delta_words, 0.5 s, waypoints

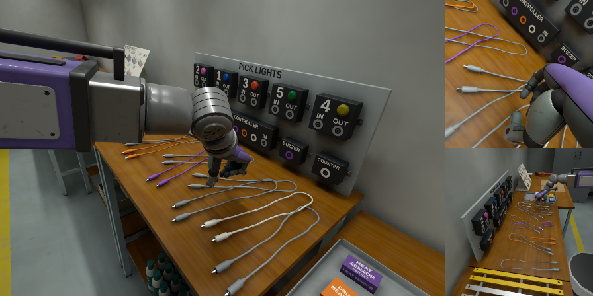R 13 319 447, -10 99 2, 54 4 84, 10, tips 17 28 104, 17 68 106, 7 37 87, -9 31 78, -18 32 70. Base. Camera 390, 3 46 89, 100 -6 0

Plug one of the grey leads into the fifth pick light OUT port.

R left 36 down 31 away 105 ccw 25 tipleft 10 close 1t500500500i499500500m500500500r500500499l501500500 B500500500
